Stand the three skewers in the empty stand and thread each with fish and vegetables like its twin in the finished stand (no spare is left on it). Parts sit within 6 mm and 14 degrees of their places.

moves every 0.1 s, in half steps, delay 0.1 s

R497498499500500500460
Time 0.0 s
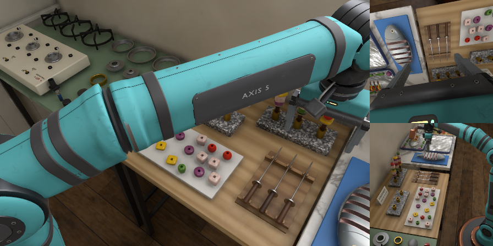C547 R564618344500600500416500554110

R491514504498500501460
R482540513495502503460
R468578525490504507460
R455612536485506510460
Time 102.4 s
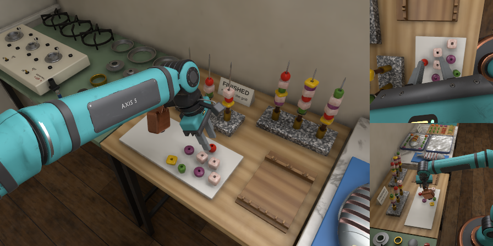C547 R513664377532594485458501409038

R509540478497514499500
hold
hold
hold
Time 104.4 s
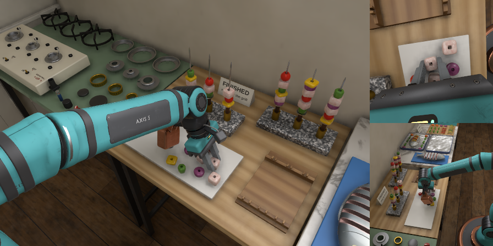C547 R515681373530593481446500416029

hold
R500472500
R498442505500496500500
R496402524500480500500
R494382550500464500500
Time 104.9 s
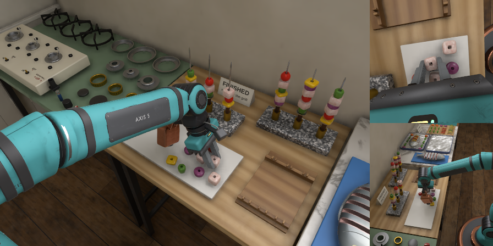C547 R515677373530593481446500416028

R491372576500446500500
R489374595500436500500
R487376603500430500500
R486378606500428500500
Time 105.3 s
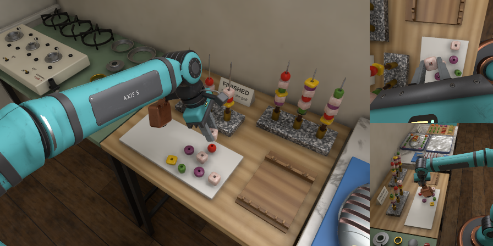C547 R514656385534593490473500404028

R487378605502428499500
R487378605502428499500
R487378605502428499500
R488382606500428500500
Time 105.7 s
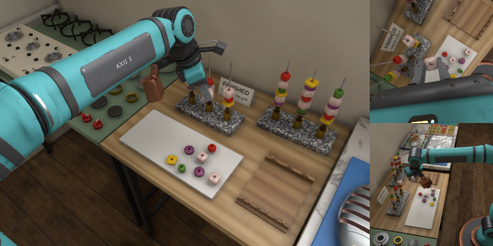C547 R511634404535593506517500401028

R498402608500432500500
R510428605502438499500
R521472586502458499500
R527508558502478499500
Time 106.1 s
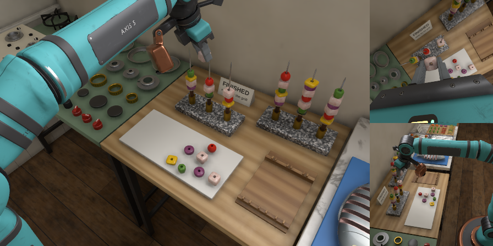C547 R510616423529594520557500418028

R521520528502492499500
hold
R500500500
R499498498
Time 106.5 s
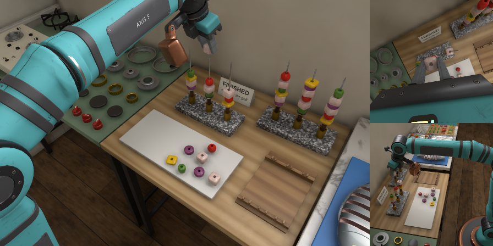C547 R514617431527593523565500424028

hold
R499500498
R499508498
R499522498
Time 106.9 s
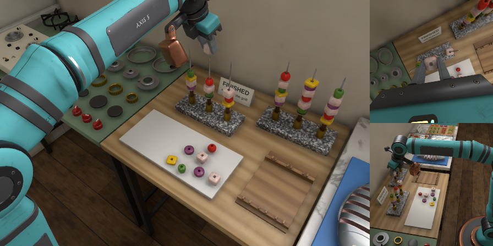C547 R514618431527593523565500424028

R499538498
R499554498
R499576498
R499592498
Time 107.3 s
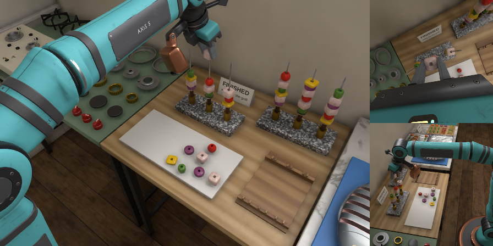C547 R514624431527593523565500424028

R499588498
R498570496
R498542496
R498520496500500500516
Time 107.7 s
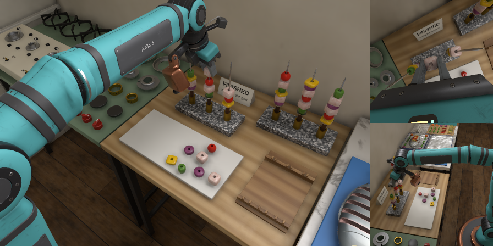C547 R514640432528593524565500424028

hold
R499500498
hold
hold
hold
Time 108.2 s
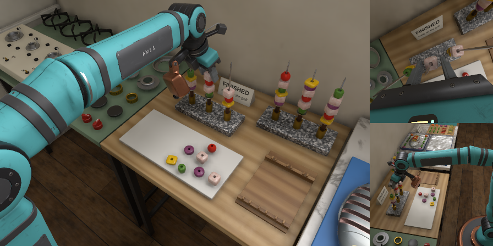C547 R514643431528593523565500424044

R481492485
R461490466
R438492435
R428506411
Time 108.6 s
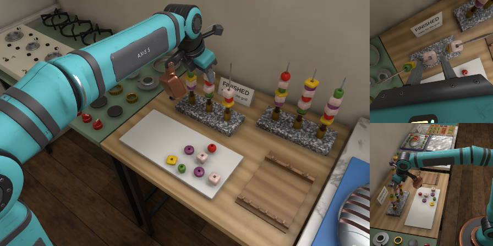C547 R510642428528593524565500424044

R438534394
R454560386498500501496
R470580385
R474584385
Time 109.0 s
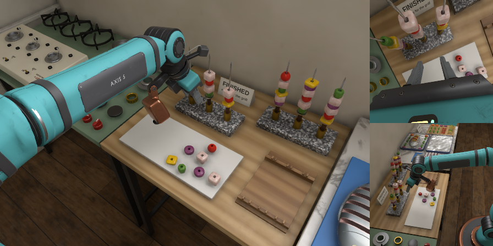C547 R500649409528593523565500424040

R477586391
R480584402
R486576431
R492562462
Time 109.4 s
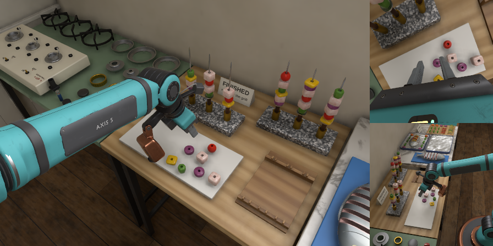C547 R497665391528593524565500424040

R496538487
hold
R499502498
hold
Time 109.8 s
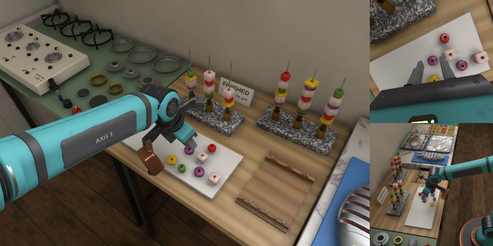C547 R496672388527593523565500424040

R499498498
R499500498
R499518498
R499538498500500500497
R499550498
R499548498500500500497
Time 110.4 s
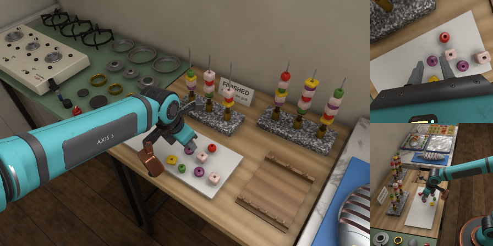C547 R496675388527593523565500424037

R499530498
R499514498502500499497
hold
R497498499500500500497
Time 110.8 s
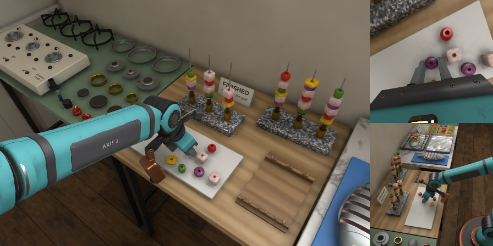C547 R496682388527593523565500424031

hold
hold
hold
R499474498
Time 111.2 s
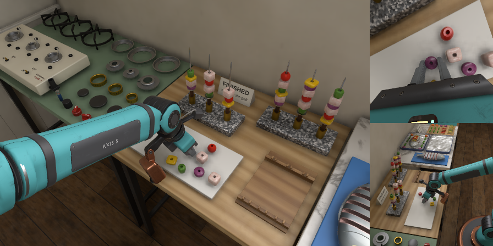C547 R496682388527593523565500424030

R502446499
R508408507
R518386518
R531372531
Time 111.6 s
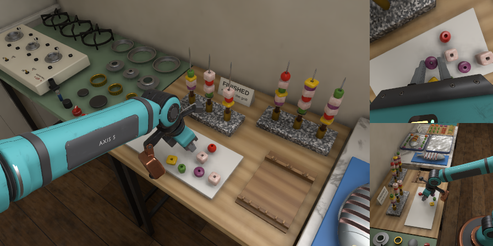C547 R496674388527593523565500424030

R540368540
R543368546
R544368547
R544368547
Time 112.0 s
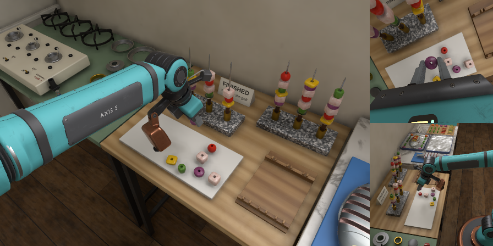C547 R503651395527594523565500424030

R546368548502500499500
R551374553
R558384558
R574418568
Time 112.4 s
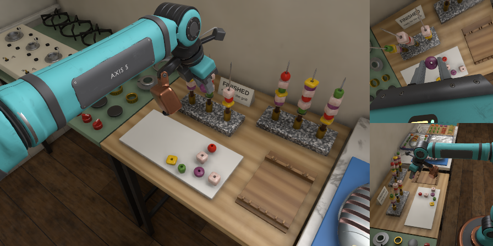C547 R511627403527593523565500424030

R584454574
R579490568
R559504551
R531506527
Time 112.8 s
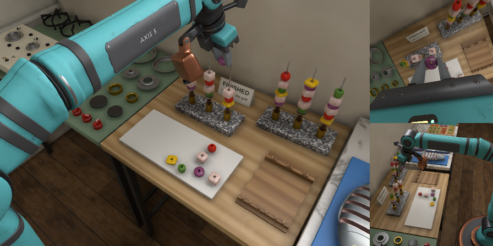C547 R525617416527594523565500424030

hold
hold
hold
R500510500
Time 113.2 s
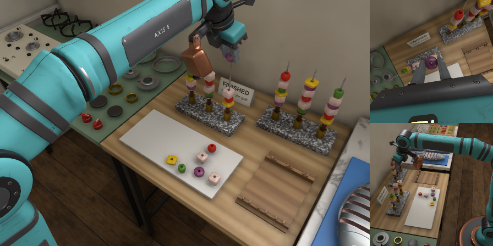C547 R529618420527593523565500424030

R500524500
R499546498
R499564498
R499588498
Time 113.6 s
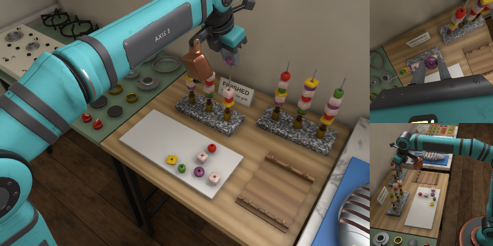C547 R529622420527593523565500424030

R499602498
R496596497
R496576497
R496544497
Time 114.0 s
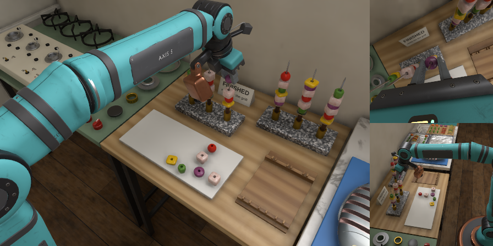C547 R529639420527593523565500424030

R499522498500500500516
hold
R499500498
hold
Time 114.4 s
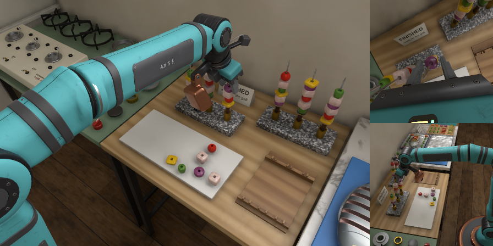C547 R529645420528593523565500424046

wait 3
R477492480
R454488458500504500500
R434492421500520500500
R433506393500540500500
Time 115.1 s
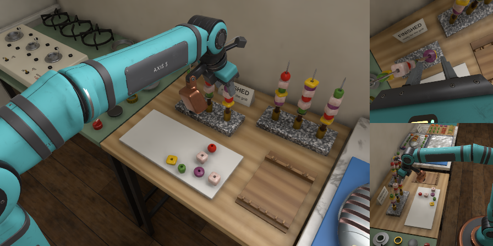C547 R524644415528593523564500423046

R451526379500562500500
R472540377500578500492
R488548381498586501500
R492552381498590501500
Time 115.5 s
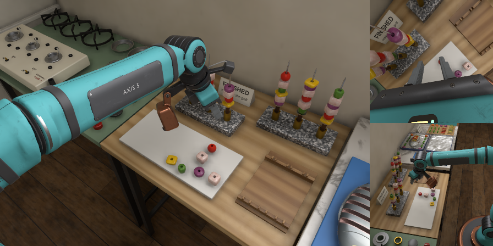C547 R516650394535593511529500404038

R491550379500590500500
R491550379500590500500
R491552384500586500500
R491556393499580503500
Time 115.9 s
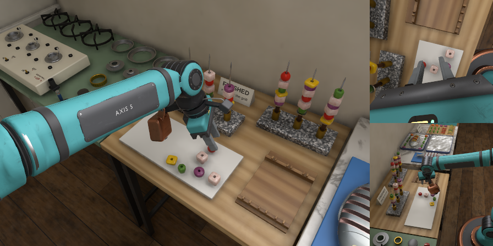C547 R515659373535593491474501403038

R492560421498558501500
R495558453500536500500
R496540479
hold
